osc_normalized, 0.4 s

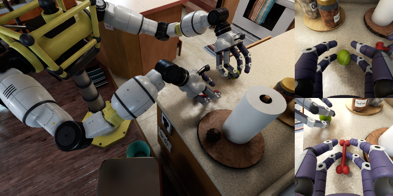R 939 141 970, 56 50 -66, 66 -75 0, 41, tips 29 -33 234, 29 33 234, -29 19 235, -29 -18 234. L 1034 343 982, 63 -40 -66, -54 -84 1, 49, tips 29 37 234, 29 -37 234, -29 -39 235, -29 39 235. Camera 946 -483 1667, -34 49 -80, 87 49 -6

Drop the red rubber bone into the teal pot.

[-0.083, -0.110, 0.278, 0.000, 0.000, 0.000, 0.59, 0.000, 0.000, 0.000, 0.000, 0.000, 0.000, 0.000, 0.000, 0.000, 0.000, 0.000, 0.000, -0.134, -0.026, 0.276, 0.000, 0.000, 0.000, 0.51, 0.000, 0.000, 0.000, 0.000, 0.000, 0.000, 0.000, 0.010, -0.003, 0.000, -0.006, -0.004]
